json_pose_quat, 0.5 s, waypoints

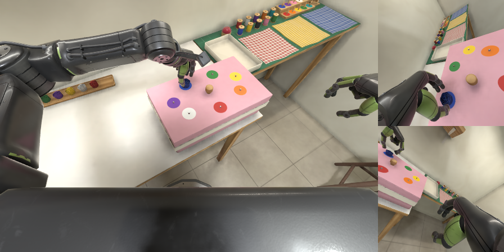R 342 -419 218, 26 1 -96, 93 25 26, 43, tips 15 18 124, 24 76 125, 6 76 125, -10 40 66, -21 39 59. L 496 9 165, 1 -1 -100, -92 39 -1, 38, tips 15 -20 124, 24 -74 126, 6 -73 125, -10 -40 66, -22 -39 60. Base. Head 0 62. Camera 86 -2 566, 47 0 -88, 0 -100 0
{"right": {"position": [0.342, -0.419, 0.218], "rotation": [0.102, 0.604, 0.785, 0.086], "gripper": 0.043, "thumb": [0.015, 0.018, 0.124], "index": [0.024, 0.076, 0.125], "middle": [0.006, 0.076, 0.125], "ring": [-0.010, 0.040, 0.066], "little": [-0.021, 0.039, 0.059]}, "left": {"position": [0.496, 0.009, 0.165], "rotation": [0.003, -0.552, 0.834, -0.006], "gripper": 0.038, "thumb": [0.015, -0.020, 0.124], "index": [0.024, -0.074, 0.126], "middle": [0.006, -0.073, 0.125], "ring": [-0.010, -0.040, 0.066], "little": [-0.022, -0.039, 0.060]}, "base": [0.000, 0.000, 0.000], "head": [-0.002, 1.080]}

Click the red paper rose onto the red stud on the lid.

{"right": {"position": [0.343, -0.419, 0.218], "little": [-0.021, 0.040, 0.059]}, "left": {"position": [0.499, 0.019, 0.192], "rotation": [0.003, -0.567, 0.824, -0.004], "middle": [0.006, -0.074, 0.125], "little": [-0.021, -0.039, 0.060]}}
